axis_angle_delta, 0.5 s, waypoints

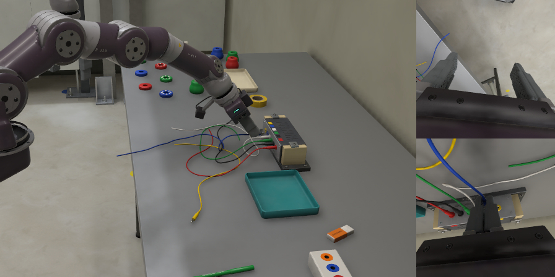R 664 -462 50, 39 -45 -81, 76 65 0, 6. L 411 -52 213, 0 0 -100, 0 100 0, 94. Camera -587 -1028 727, 77 44 -46, 51 -86 3

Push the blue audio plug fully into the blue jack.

right position: 0.6 -0.8 -0.2; gripper: 0.0
left position: 0.0 0.1 0.0; rotation: -0.68 -0.74 0.00 0.1
